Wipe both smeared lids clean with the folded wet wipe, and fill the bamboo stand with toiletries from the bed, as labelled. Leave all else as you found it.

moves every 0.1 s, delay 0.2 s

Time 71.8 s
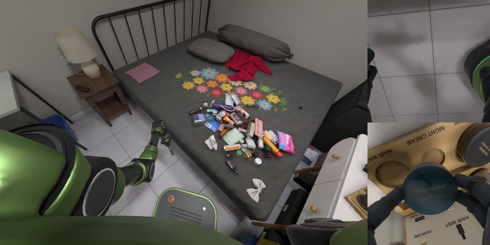C555 R711646226522596517486486598058t500462645i512538646m488539647e620629232 L467737359501600505553503415126t500575645i512426647m488426647e450651290

R516523478485486519500
R509530487491491512500
R504528494
R501518498
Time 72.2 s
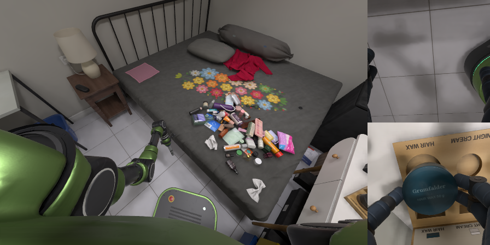C555 R717652217496600500471499596058t500462645i512538646m488539647e630617233 L466737359501600505553503415126t500575645i512426647m488426647e450651290

hold
hold
hold
hold
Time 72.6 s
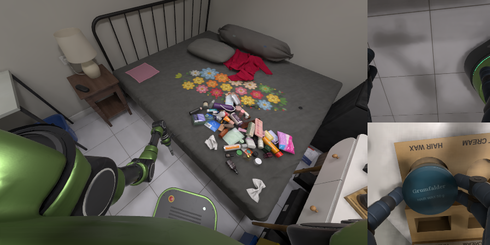C555 R717656217494600499470500595058t500462645i512538646m488539647e630617233 L466737359501600505553503415126t500575645i512426647m488426647e450651290

hold
hold
R498498499
R497498499
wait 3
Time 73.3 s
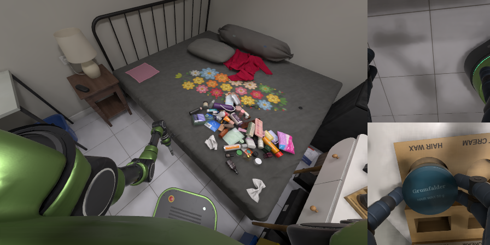C555 R717657217495600499470500595058t500462645i512538646m488539647e630618233 L466737359501600505553503415126t500575645i512426647m488426647e450651290

R499504499501500499500
R499509498
R498513498501500498500
R498514498
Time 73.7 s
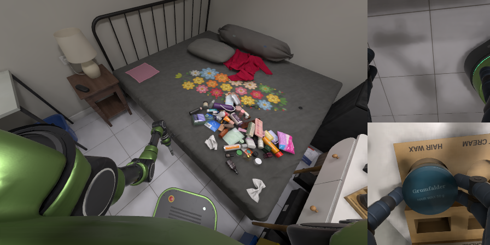C555 R717658217495600499470499595058t500462645i512538646m488539647e629618232 L466737359501600505553503415126t500575645i512426647m488426647e450651290

R498514499
R499513499
hold
R499504499
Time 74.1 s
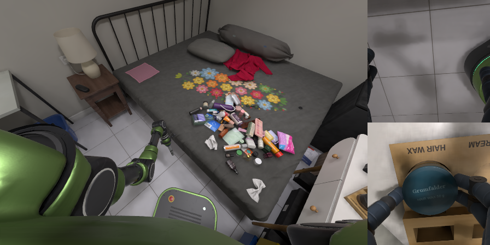C555 R717663216496600500470499595058t500462645i512538646m488539647e628620232 L466737359501600505553503415126t500575645i512426647m488426647e450651290

hold
hold
hold
R499497500t500515498i500487498m500486498
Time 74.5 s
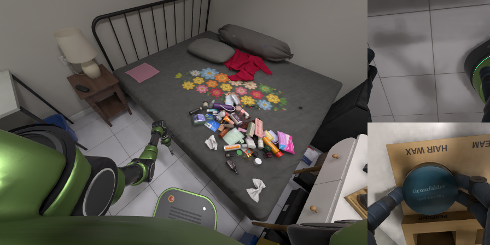C555 R717664216497600500470499595058t500462645i512538646m488539647e628620232 L466737359501600505553503415126t500575645i512426647m488426647e450651290

R499496500t500505500i500495500m500495500
R499495500t500499500i500501500m500501500
R499492499t500498500i500502500m500502500
R500479499t500497500i500503500m500503500
R498463502500499500500t500497500i500504500m500504500
R489453514498497501500t500490500i500510500m500509500
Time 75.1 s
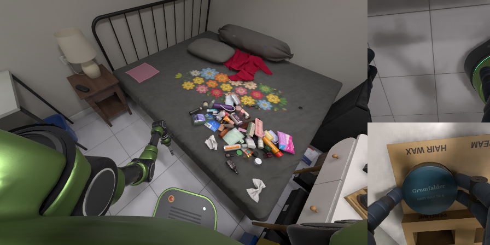C555 R717663216497600500470499595063t500460645i512540647m488540647e628620232 L466737359501600505553503415126t500575645i512426647m488426647e450651290

R477455529495493502500t500491500i500508500m500507500
R463468545493489502500t500494500
R453483557491486502500
R447497563491485502500
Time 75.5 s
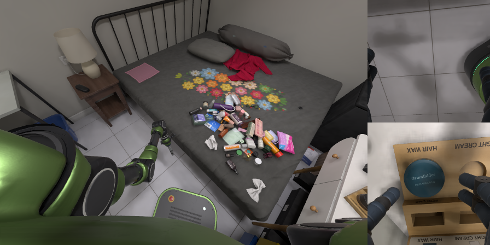C555 R713649222496600497466502594079t500451645i512548647m488548647e626622237 L466737359501600505553503415126t500575645i512426647m488426647e450651291

R444507565491485502500
R443516565492485502500
R444521565492484502500
R445526564492484502500
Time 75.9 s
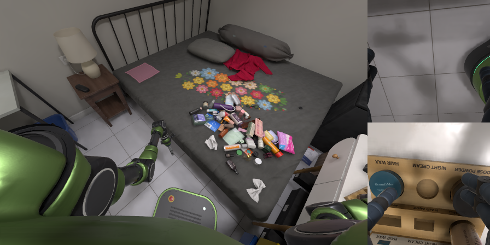C555 R697648241496599486451510586080t500451645i512549647m488548647e613633247 L467737358501600505553503415126t500575645i512426647m488426647e450651290

R446529563493485502500
R447532562494485502500
R448533561495485503500
R449535561495485504500
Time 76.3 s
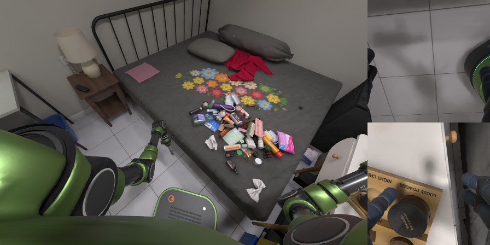C555 R680657262498597476436517575080t500451645i512549647m488548647e598642254 L467737358501600505553503415126t500575645i512426647m488426647e450651290

R450537560495485505500
R450539559496485505500
R450540559496485506500
R450541558496486507500
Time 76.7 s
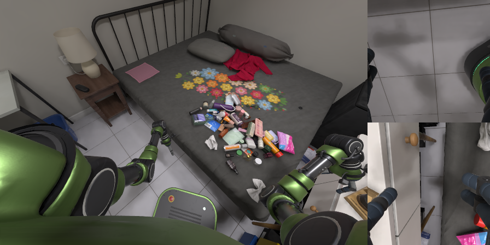C555 R664668282498595470424518562080t500451645i512549647m488548647e587646259 L467737358501600505553503415126t500575645i512426647m488426647e450651290

R450541558496486507500
R449542557497486508500
R449542556497486508500
R449543555497485509500
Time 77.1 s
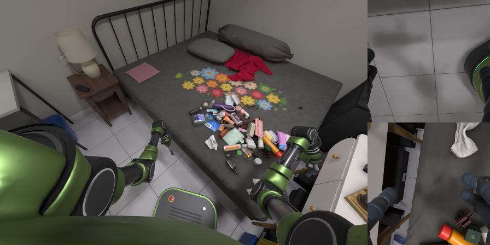C555 R649682301497593465414515548080t500451645i512549647m488548647e580646264 L467737358501600505553503415126t500575645i512426647m488426647e450651290

R448543554497485509500
R448543553498484508500
R449541551499485508500
R455536543500486507500
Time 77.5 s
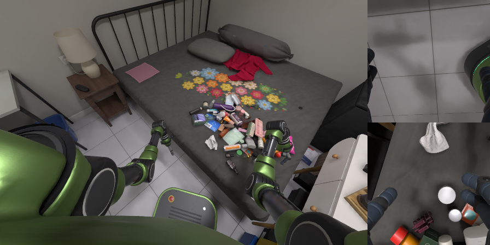C555 R632696319494591460406508533080t500451645i512549647m488548647e576643273 L467737358501600505553503415126t500575645i512426647m488426647e450651290

R464530533500489506500
R477519520501493504500
R488509510501496502500
hold
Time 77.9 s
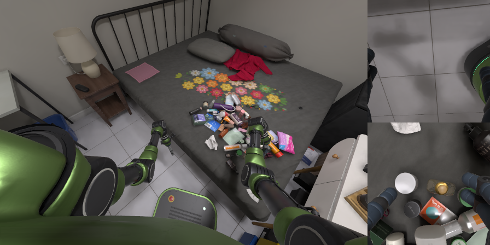C555 R619708333494590457402502518080t500451645i512549647m488548647e574639281 L467737358501600505553503415126t500575645i512426647m488426647e450651289

hold
hold
hold
hold
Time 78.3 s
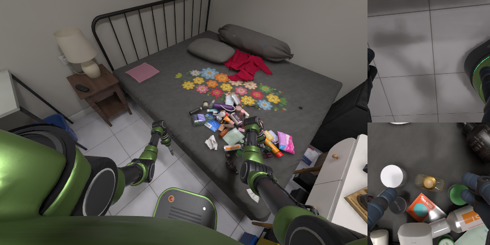C555 R617709334493591458401500516080t500451645i512549647m488548647e573639282 L467737358501600505553503415126t500575645i512426647m488426647e450651290

hold
R501500499
hold
hold
R501499500
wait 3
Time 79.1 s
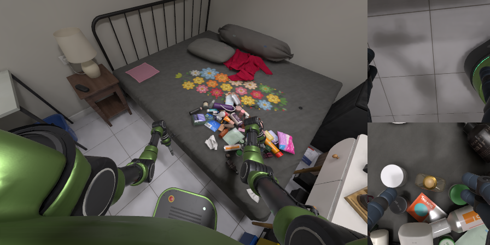C555 R617709335493591458401500516080t500451645i512549647m488548647e574639282 L467737358501600505553503415126t500575645i512426647m488426647e450651290

R499501497507501499500t500509500i500492500m500492500
R498502495514502498500t500513500i500488500m500488500
R498503491522502496500t500513500i500488500m500488500
R498503490527503495500t500512500i500488500m500488500
R497504489529503495500t500502500i500499500m500499500
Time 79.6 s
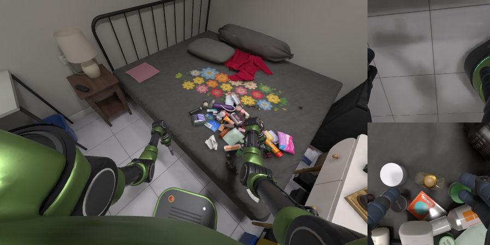C555 R617710334494594466401500517064t500459645i512541647m488541647e571644274 L467737358501600505553503415126t500575645i512426647m488426647e450651289

R497506489529503495500t500508499i500494499m500494499
R497512491525502495500t500504500i500495500m500495500
R498519494519502496500i500495500m500495500
R499524497t500500501i500499500m500499500
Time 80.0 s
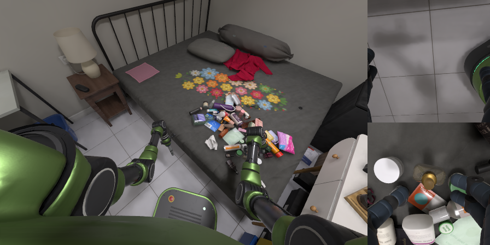C555 R616712332500600497402500520049t500467645i512534646m488534646e565652256 L467737358501600505553503415126t500575645i512426647m488426647e450651290

R500524499506501499500t500509498i500494499m500494499
R500517499t500501500i500498500m500499500
R500509499t500506498i500495499m500495499
Rt500496501i500501500m500501500
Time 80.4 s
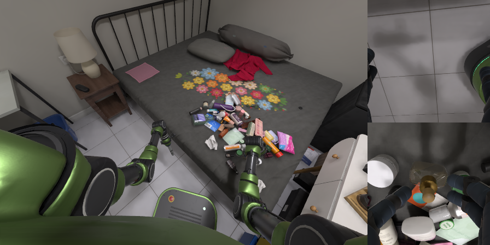C555 R616719332502599510402500522039t500473645i512529646m488529646e563653251 L467737358501600505553503415126t500575645i512426647m488426647e450651290

hold
Ri500502501m500502501
hold
Rt500504500i500496500m500496500
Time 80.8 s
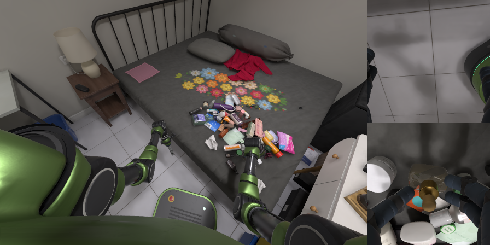C555 R616721331502599511402500522040t500471645i512529646m488528646e563653251 L467737358501600505553503415126t500575645i512426647m488426647e450651290

Ri500495500m500495500
Rt500505500i500495500m500495500
Rt500505500i500495500m500495500
Rt500504500i500495500m500495500
Rt500504500i500495500m500495500
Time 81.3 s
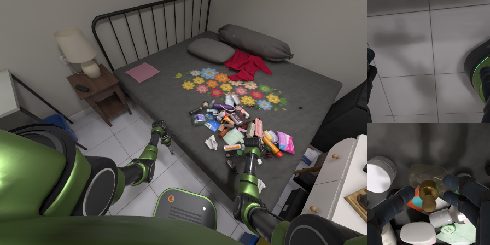C555 R616721331502599510402500522032t500475645i512525647m488525647e563653251 L467737358501600505553503415126t500575645i512426647m488426647e450651290

Rt500504500i500495500m500495500
Rt500504500i500495500m500495500
Rt500504500i500495500m500495500
Rt500499500i500495500m500495500
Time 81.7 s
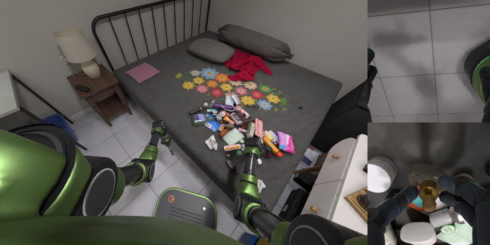C555 R616721331502599510402500522022t500480645i512519647m488519647e563653251 L467737358501600505553503415126t500575645i512426647m488426647e450651290

Ri500495500m500495500
Rt500501500i500499500m500499500
Rt500510497i500496498m500496498
Rt500518493i500492496m500491496
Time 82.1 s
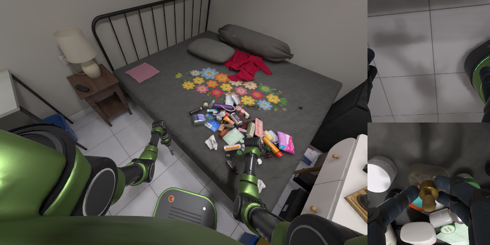C555 R616721331502599510402500522018t500479646i512514647m488515647e563653251 L467737358501600505553503415126t500575645i512426647m488426647e450651290

Rt500521491i500487494m500487494
Rt500518492m500486494
R499491500i500486495m500485494
R499474500
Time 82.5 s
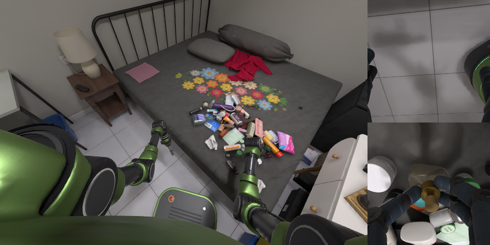C555 R616721331502599511402500522014t500484644i512515646m488515646e563653251 L467737358501600505553503415126t500575645i512426647m488426647e450651290

R504455498500501500500
R511442492499503499500
R521436484498505499500
R531435475498508500500
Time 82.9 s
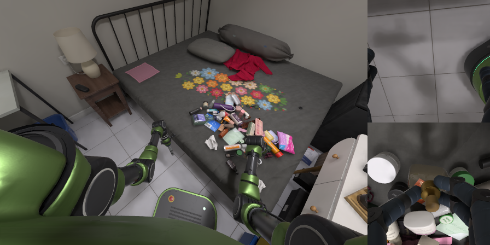C555 R617710331503599510403500523013t500484644i512515646m488515646e563654250 L467737358501600505553503415126t500575645i512426647m488426647e450651290

R540436468498510500500
R546439462498512500500
R549442458498513500500
R551445455498513500500
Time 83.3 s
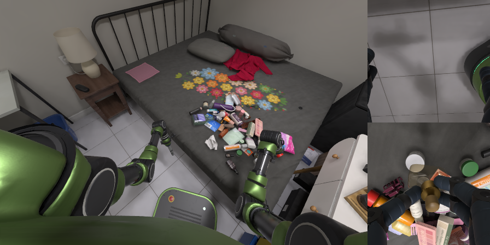C555 R629689322504600508405501532013t500484644i512515646m488515646e566653251 L467737358501600505553503415126t500575645i512426647m488426647e450651290

R552448453498512500500
R552450452499512500500
R553452450499512500500
R553453449499512499500
